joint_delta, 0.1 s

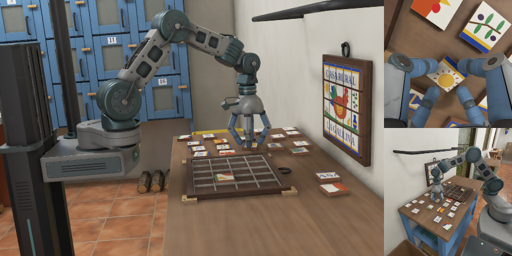R joints 54 -77 35 89 0 56 -53, 560 39 850, -1 0 -100, 24 97 0, 47, tips 0 -33 157, 33 0 157, 0 33 157, -33 0 157. Torso joints 539. Base. Camera 354 -1337 1224, 1 97 -22, 100 -3 -8

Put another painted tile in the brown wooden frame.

R504498501504497492499501t500501500i500500500m500500500r500500500 B500500500
